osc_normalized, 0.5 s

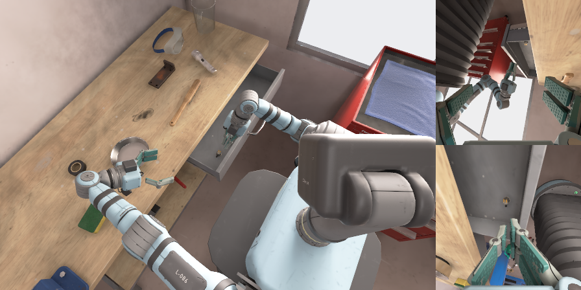R 353 -247 882, 19 32 -93, -98 -4 -22, 6. L 454 -11 1004, -45 -76 -47, 89 -39 -24, 120. Camera 121 132 1741, 27 -36 -89, -85 -52 -4

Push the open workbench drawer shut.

[-0.469, 0.006, -0.243, 0.004, -0.164, 0.007, 1.00, 0.000, 0.000, 0.000, 0.000, 0.000, 0.000, -1.00]
